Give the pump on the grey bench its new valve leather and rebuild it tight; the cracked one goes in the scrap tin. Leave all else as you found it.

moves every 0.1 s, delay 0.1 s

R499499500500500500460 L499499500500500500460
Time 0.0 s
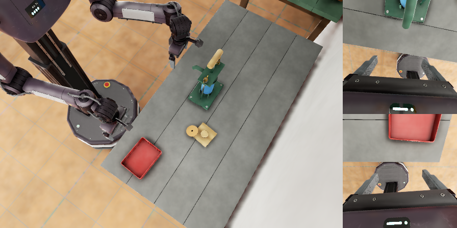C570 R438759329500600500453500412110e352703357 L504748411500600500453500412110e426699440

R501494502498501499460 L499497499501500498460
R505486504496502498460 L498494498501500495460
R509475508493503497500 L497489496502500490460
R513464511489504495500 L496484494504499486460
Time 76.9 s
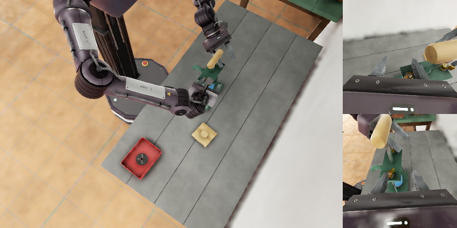C570 R537735372537556574589500455059e440654334 L557735396550556434421500439060e526703523

R502500522500484500500 L486502513
R504501520500483500500 L491503513501499500500
R501501516499484501500 L493503509
R492502506499491500500 L493501497500499500500
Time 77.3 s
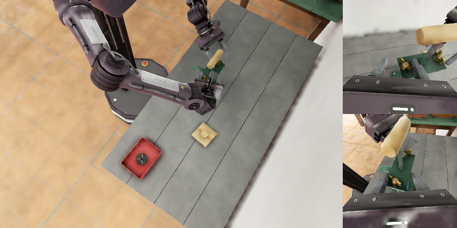C570 R537736381515556582598500482060e455652341 L551736400552556436422500437060e524702526

R484504496 L491502488e503507484
R485503494 L492501489
hold
L498500500
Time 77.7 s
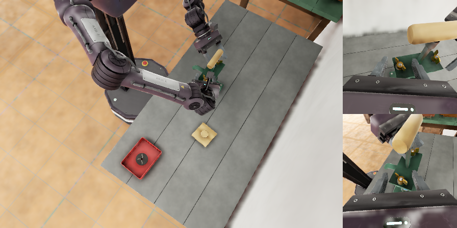C570 R532737379513556582599499484060e453652340 L549737396553556436423500437060e525704522

R500500502500500500460 L500500502500500500460
R500500502500500500460 L500500502500500500460
R500499501500500500460 L499499501500500500460
R499499500
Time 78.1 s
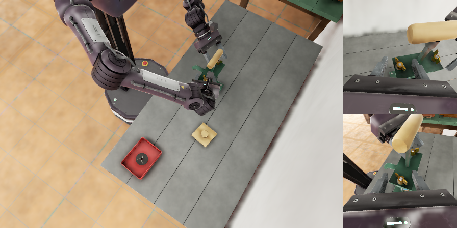C570 R533737379513556582599499484060e453652340 L549737397553556436423500437053e525704522

L498499500500500500460
R498499501500500500460 L498500501499500500468
R499499501500500500464
L499500500
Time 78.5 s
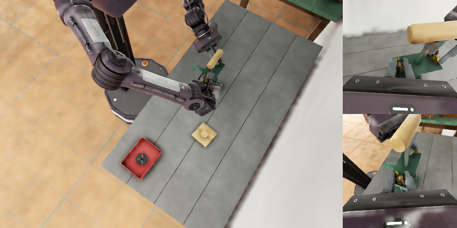C570 R533737379514556582599499484020e453652340 L549737397553556436423500437014e525704522

hold
hold
L499500500500501500500
R498500502500504500500 L499500500500505500500
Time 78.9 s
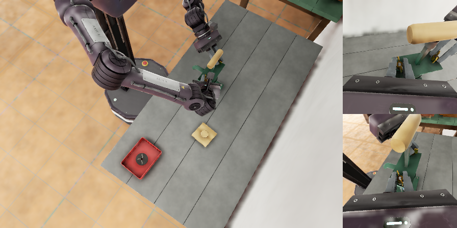C570 R533737379514556582599499484014e453652340 L549737397552556436423500437014e525704522

R498500502500509500500 L499500500500510500500
R498500502500514500500e480501490 L499500499500514500500
R498500502500517500500 L498500499500517500500
R499500502500518501500 L498500499500519500500
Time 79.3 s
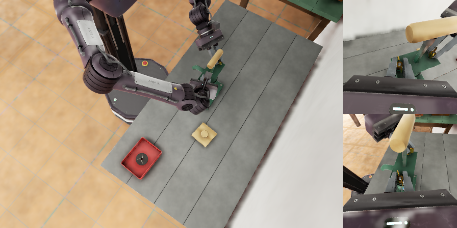C570 R534737379527556578595499468014e447652337 L549737396541556428413500450014e526702526

R499500502501518501500 L498500500500519500500
R499500502501518500500 L498500500500519500500
R499500502500518500500 L498500500500520500500
R499500501500518500500 L498500500500520500500
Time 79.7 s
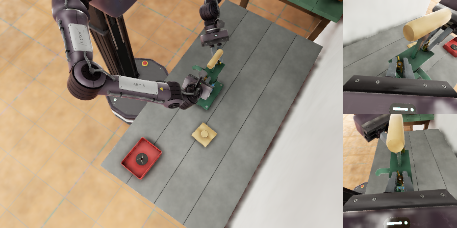C570 R534737378546556568583500444014e436654333 L548737396519556419403500477014e529696529

R499500501500519500500 L498500500500519500500
R499500501500519500500 L498500501500519500500e512490491
R499500501500519500500 L498500501500520500500
R499500501500520499500 L498500501500520500500
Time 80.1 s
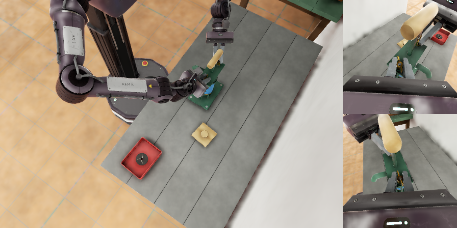C570 R535737378563556554565500424014e427656331 L547737396496556417400500505014e533692528

R499500501500520499500 L498500501500520500500
R499500501501520500500e493506500 L498500501500521500500
R498500500501520500500 L498500501499521500500
R498500500500520499500 L498500501499521500500
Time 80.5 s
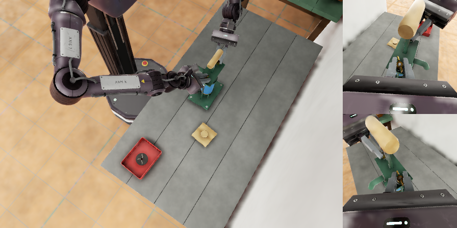C570 R535737378575556535543500410015e422659330 L547737396473556422405500532014e538689522

R498500501500521499500 L498500501500521500500
R498500501500521500500 L498500502500522500500
R498500501501521500500e508507502 L498500502500522500500
R498500501501518500500 L499500502500519500500
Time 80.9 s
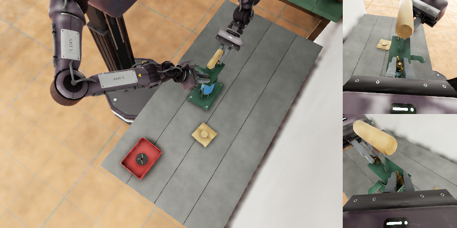C570 R535737377582556514517499402016e421662331 L546737397452556432418499557015e543686512

R498500501501515500500 L499500501500515499500
R499499502501510500500 L499500501500510498500
R500499502501506500500
L500500500500505499500
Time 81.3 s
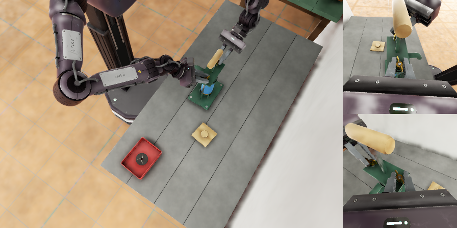C570 R534737376583556502503499400018e422663331 L546737397444556439426499567016e546682503

hold
hold
R501499503501504500532 L500500500499504499533
hold
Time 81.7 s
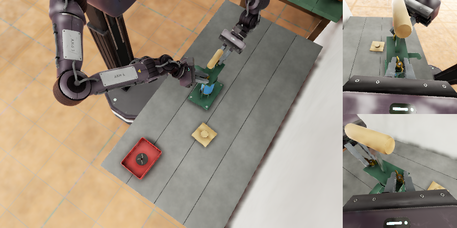C570 R534737376583556502503499400018e422664331 L546737397443556440427499568017e546682502

hold
L499500501
hold
hold
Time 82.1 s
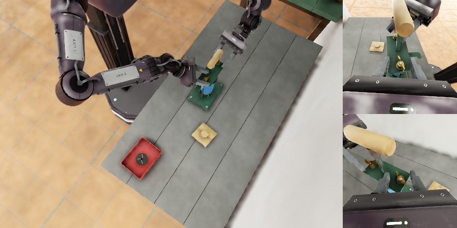C570 R535737377583556500500500400050e423664331 L546737397442556441429500570050e546681500

R497498500 L498498502
R492494499 L503494506
R486489499 L509489512
R476482498 L516481519
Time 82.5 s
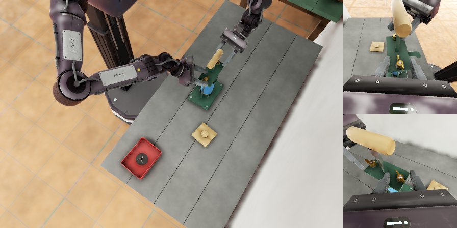C570 R532735376583556500499500400050e420663331 L548735399441556441429500570050e547679502

R468476497 L521475525e508479510
R465473496 L522472527e509473511
R466474496 L522473526e508471509
R473480497 L518479521e506475505
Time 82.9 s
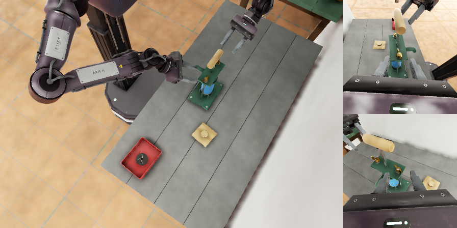C570 R519725375583556500499500400050e406659330 L557725409442556441429500570050e549672507

R483487498 L512486514e505481501
R492493499499499500500 L506494507
L502498502
R499500501500500500500
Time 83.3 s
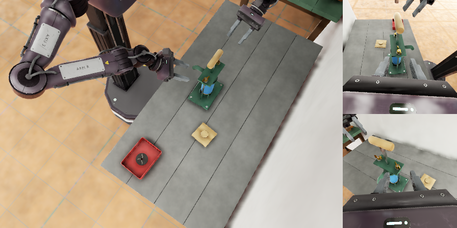C570 R513720374583556500500499400050e394655333 L562720414442556441429500570050e551664510

R499500501
hold
hold
L498500501
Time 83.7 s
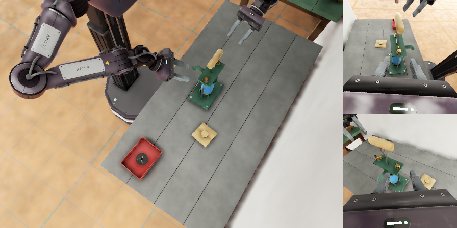C570 R513720374583556500500500400050e394655333 L562720414442556441429500570050e551664510

R499500500 L497500502
hold
hold
hold
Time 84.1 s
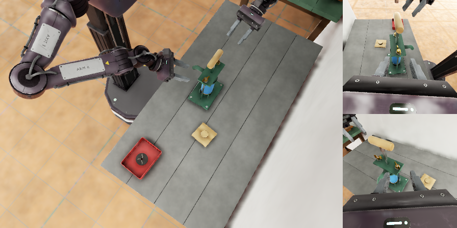C570 R513720374583556500500500400050e394656333 L562720414442556441429500570050e551664510

L499499500
hold
hold
hold
hold
